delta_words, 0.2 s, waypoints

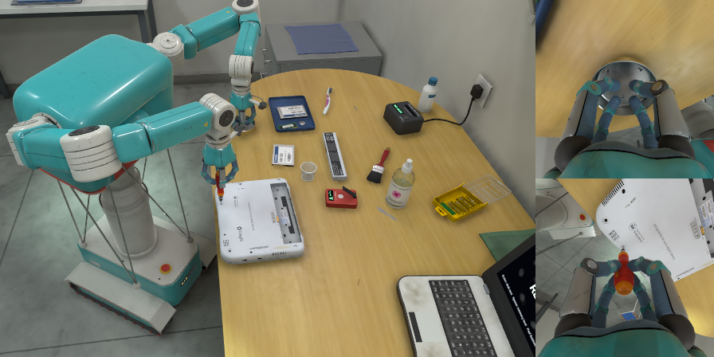R -101 795 815, 0 100 -1, 26 -1 -97, 17, tips 0 -16 121, 14 0 122, 0 14 122, -16 0 122. L -64 899 1207, 0 100 0, 16 0 -99, 22, tips 0 17 123, 17 0 123, 0 -18 124, -17 0 123. Base. Camera 1674, 2 69 72, 100 -3 0

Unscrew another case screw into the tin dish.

R right 0 cw 23 close 15t500530476i461507463m505461463r539508466 L right 0 close 1t500500500i500500500m500500500r500500500 B500500500
